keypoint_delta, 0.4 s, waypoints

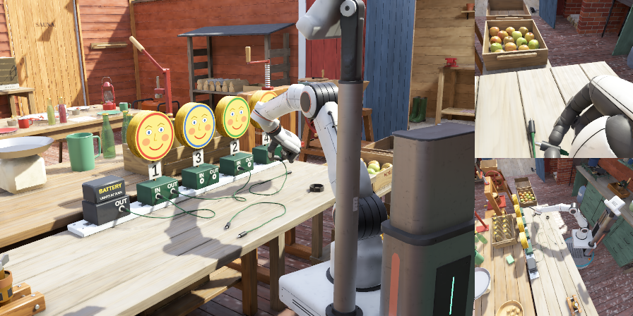R 164 530 1927, -20 89 42, 96 9 26, 0, tips 25 51 154, 27 77 157, 10 64 89, -15 61 80, -31 60 72. Base. Camera 609, -1 26 97, 100 3 0

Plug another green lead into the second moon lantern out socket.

R458526535457497455449499471t502509496i501492495m500500500r500500500l501500500 B500500500
